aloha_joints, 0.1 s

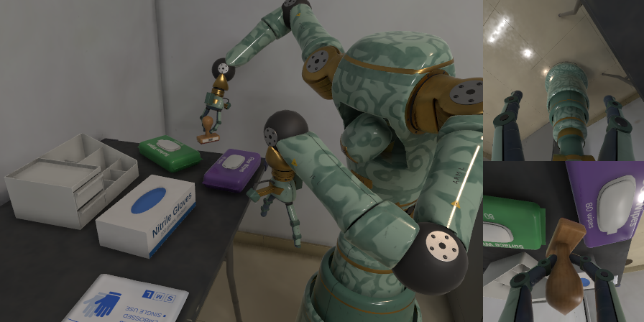R joints 45 125 -77 115 132 -34 -147, 229 -444 130, 38 17 -91, -42 91 0, 10, tips 0 -11 96, 0 10 97. L joints 66 28 -60 121 73 -115 172, 331 51 139, 0 0 -100, 0 -100 0, 83, tips 0 50 96, 0 -49 97. Torso joints 301. Camera 655 473 519, -46 -78 -44, -87 50 1
[1.154, 0.496, -1.041, 2.120, 1.275, -2.012, 3.003, 1.00, 0.000, 0.050, 0.096, 0.000, -0.049, 0.097, 0.789, 2.184, -1.337, 2.004, 2.310, -0.590, -2.571, 0.12, 0.000, -0.011, 0.096, 0.000, 0.010, 0.097, 0.301]

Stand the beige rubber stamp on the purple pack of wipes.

[1.152, 0.496, -1.043, 2.119, 1.272, -2.010, 3.001, 1.00, 0.000, 0.050, 0.096, 0.000, -0.049, 0.097, 0.802, 2.273, -1.405, 2.201, 2.233, -0.498, -2.546, 0.00, 0.000, 0.000, 0.091, 0.000, -0.007, 0.089, 0.302]
